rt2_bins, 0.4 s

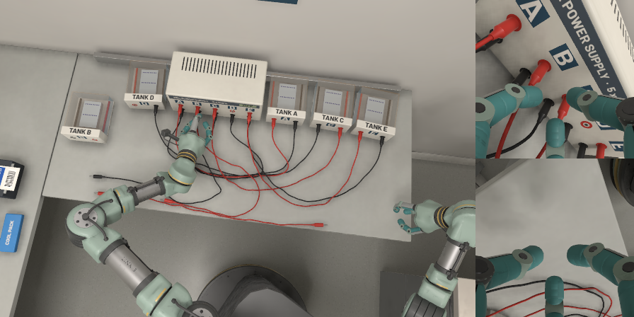R 636 -115 85, -6 32 -94, -85 48 22, 26, tips 0 -20 147, 18 11 147, -18 10 147. L 505 588 101, 82 38 -43, 39 17 90, 26, tips 0 20 147, 19 -10 146, -19 -10 146. Base. Camera 239 238 1242, 20 15 -97, 58 -81 0

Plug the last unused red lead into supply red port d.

0 106 150 126 113 157 97 208 128 128 128 128 128 128 128 128 128 119 54 138 130 142 75 209 128 128 128 128 128 128 128 128 128 128 128 128
